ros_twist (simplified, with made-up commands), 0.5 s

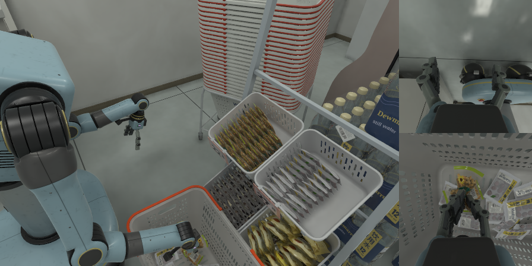R 442 -311 93, 23 15 -96, 12 -99 -12, 3. L 421 241 264, -33 0 -95, 0 -100 0, 104. Camera 199 -746 1149, 40 64 -65, 85 -53 0

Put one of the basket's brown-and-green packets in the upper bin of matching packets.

right_twist: {linear: {x: -0.020, y: -0.011, z: 0.113}, angular: {x: 0.00, y: 0.00, z: 0.00}}
right_gripper: {position: 0.001}
left_twist: {linear: {x: 0.000, y: 0.000, z: 0.000}, angular: {x: 0.00, y: 0.00, z: 0.00}}
left_gripper: {position: 0.104}
